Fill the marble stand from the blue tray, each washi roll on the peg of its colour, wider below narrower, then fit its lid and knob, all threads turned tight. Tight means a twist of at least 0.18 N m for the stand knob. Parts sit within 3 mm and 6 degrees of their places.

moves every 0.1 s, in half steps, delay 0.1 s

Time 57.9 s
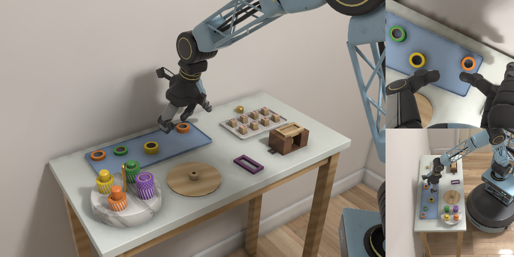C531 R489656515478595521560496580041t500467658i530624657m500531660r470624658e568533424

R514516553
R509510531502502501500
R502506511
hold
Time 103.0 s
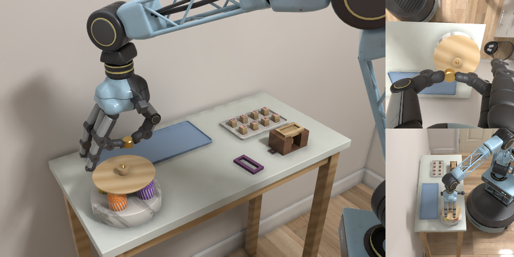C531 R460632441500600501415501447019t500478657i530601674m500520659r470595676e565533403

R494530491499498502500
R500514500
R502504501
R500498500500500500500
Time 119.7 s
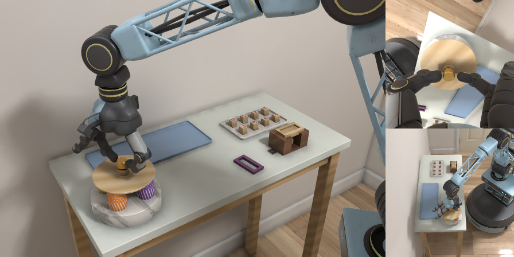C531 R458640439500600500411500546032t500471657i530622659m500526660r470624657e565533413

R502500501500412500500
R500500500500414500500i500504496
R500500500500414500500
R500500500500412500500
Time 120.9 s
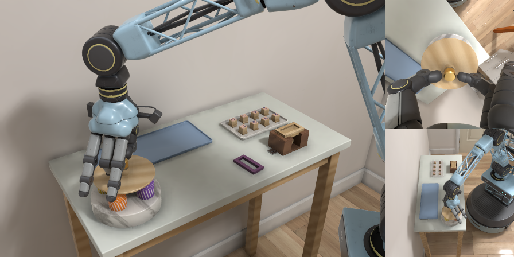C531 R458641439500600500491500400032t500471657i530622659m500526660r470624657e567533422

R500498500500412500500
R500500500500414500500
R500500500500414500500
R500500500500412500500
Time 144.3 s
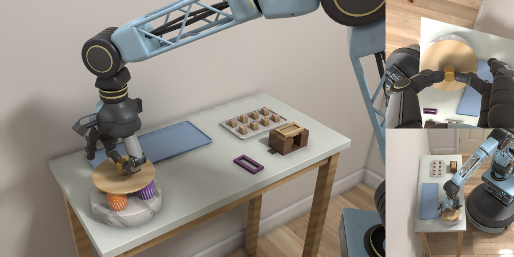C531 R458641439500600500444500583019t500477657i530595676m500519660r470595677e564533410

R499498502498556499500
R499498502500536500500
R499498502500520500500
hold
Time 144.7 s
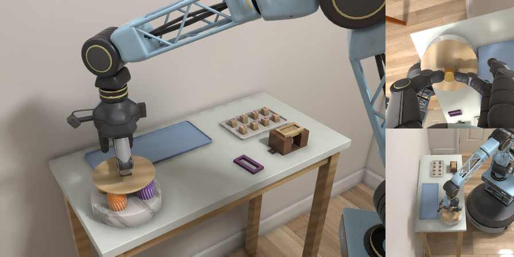C531 R458641439500600500472500596019t500477658i530595676m500519659r470595677e563533409

hold
R499498502500510500500
R500498500500524500500t500514492m500477487
R500498500500542500500t500515492m500476486
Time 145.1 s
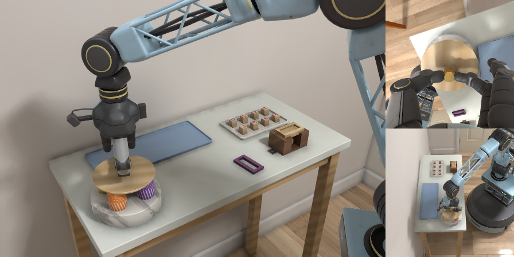C531 R458641439500600500482500598019t500477657i530595676m500519659r470595677e563533408

R500498500500558500500t500516492m500475486
R500498500500568500500
R500498500500572500500
R500498500500572500500
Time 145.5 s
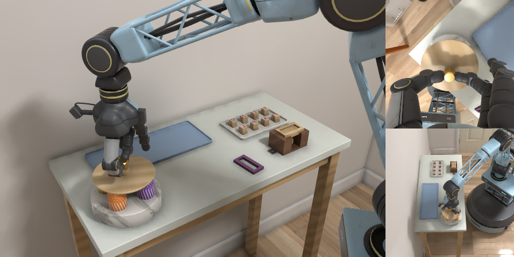C531 R458641439500600500528500596019t500477657i530595676m500519660r470595677e563533406

R500498500498568499500
R500498500498560499500
R500498500500554500500
R500498500500546500500
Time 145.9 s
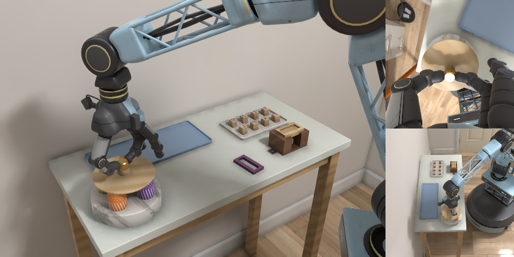C531 R459641439500600500568500574019t500477658i530595676m500520660r470595677e562534403

R498498499500540500500
R500498500500536500500
R501498498500530500500m500474484
R502500497498524499500
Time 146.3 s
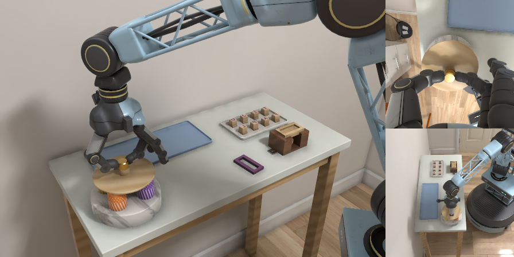C531 R458641440500600500585500553019t500478657i530595676m500520660r470595677e561534402

R502500497500520500500
R501500498500512500500
hold
hold
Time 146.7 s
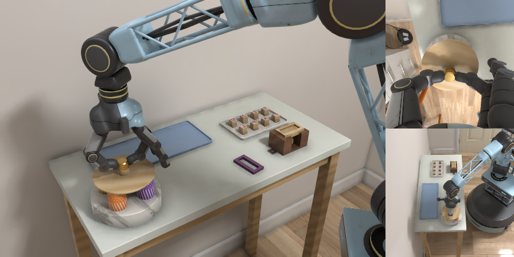C531 R458641440500600500589500545019t500478657i530595676m500520660r470595677e561534401

R500498500500512500500
R500500500500524500500
R501500498500530500500
R499498497500528500500
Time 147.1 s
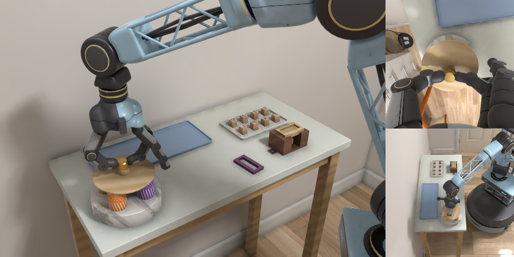C531 R458641440500600500594500533018t500478657i530595676m500519660r470595677e561534401

R500498496500518500500
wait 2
Rt500512494m500480490
Rt500504498m500493497
R502498494500500500500t500499500m500499500
R502500494500498500500m500500499
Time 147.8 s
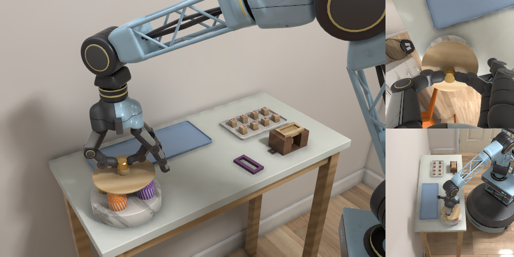C531 R458641440500600500597500526019t500477658i530595676m500520660r470595677e561534400

Rt500499500m500500499
R499498497m500500499
R499488497t500497500m500501500
R501474498t500493500i500510495m500506500r500510495
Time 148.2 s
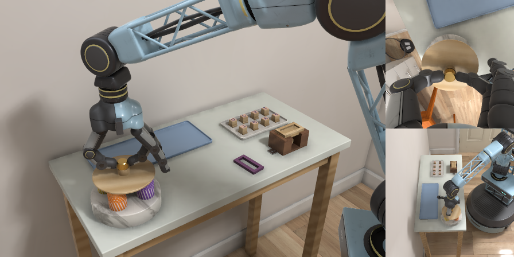C531 R458641439500600500596500527024t500476658i530595676m500523660r470595677e561534400

R500452500t500489500i500517491m500510499r500517491
R499432502t500489501i500520488m500512500r500519489
R500422500i500516489m500508500r500516489
R502424501i500513490r500513490
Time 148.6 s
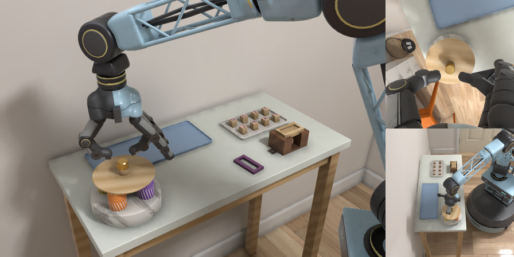C531 R458629439500600500596500527044t500466658i530612667m500533660r470612667e565532400

R502442501t500498500i500510492m500501500r500510492
R500466500r500507494
R500484500
hold
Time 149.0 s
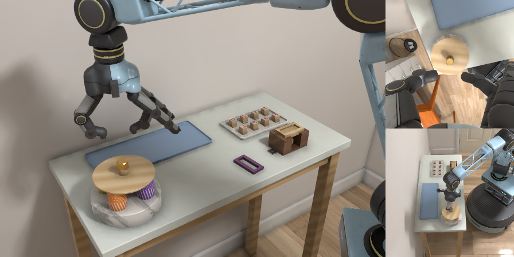C531 R458619439500600500596500527048t500463658i530624658m500535660r470623658e566532401

Ri500501499
hold
hold
hold
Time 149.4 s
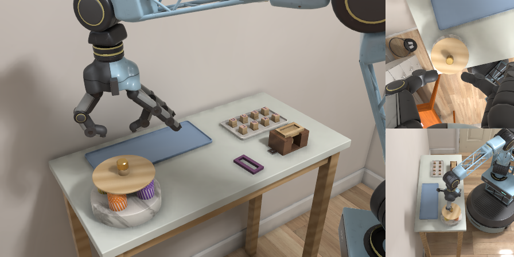C531 R458618439500600500596500527048t500463658i530624657m500535660r470624657e566532401

hold
hold
hold
hold
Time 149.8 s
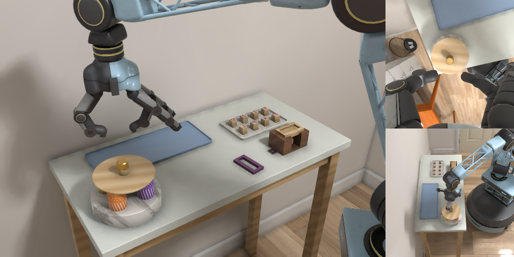C531 R458618439500600500596500527048t500463658i530625657m500535660r470624657e566532401

done
